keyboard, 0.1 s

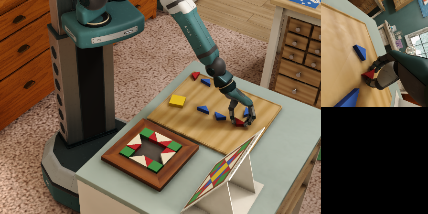R 348 1325 1485, -4 95 -32, 98 -3 -19, 29, tips 15 26 124, 24 70 125, 7 69 125. Base. Camera 1352, 2 65 76, 100 -4 0

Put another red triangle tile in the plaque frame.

> a1 s2 i3 e4 l1 x1
